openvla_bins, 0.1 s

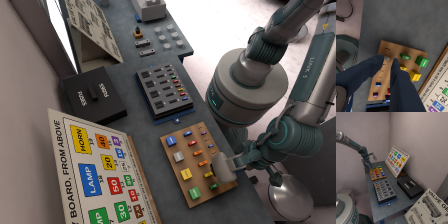R 179 184 601, -31 54 78, -87 17 -46, 21. Camera 1524, 7 -48 -88

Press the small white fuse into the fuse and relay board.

127 129 130 128 128 128 60
